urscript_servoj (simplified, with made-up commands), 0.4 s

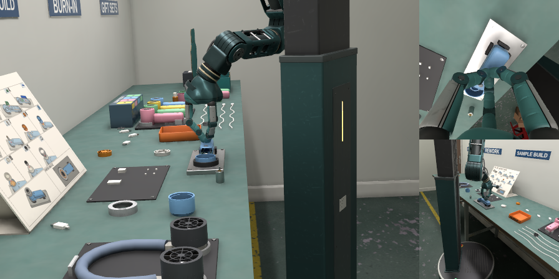R joints -81 -38 128 -33 -66 -122, 153 117 65, 1 1 -100, -86 -51 -1, 0, tips 0 -4 152, 6 4 152, -6 4 152. Torso joints 765. Base. Camera -669 1327 379, 54 -81 -21, -84 -55 -5
servoj([-1.4201, -0.6627, 2.2343, -0.5831, -1.1434, -2.1232])
rq_move(255)
set_thumb([0.000, -0.004, 0.152])
set_index([0.006, 0.004, 0.152])
set_middle([-0.006, 0.004, 0.152])
set_torso([0.765])
set_base([0.000, 0.000, 0.0000])

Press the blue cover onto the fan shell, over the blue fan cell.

servoj([-1.4398, -0.6541, 2.1830, -0.5951, -1.1281, -2.0849])
rq_move(214)
set_thumb([0.000, 0.017, 0.138])
set_index([-0.018, -0.011, 0.132])
set_middle([0.020, -0.012, 0.131])
set_torso([0.764])
set_base([0.000, 0.000, -0.0003])
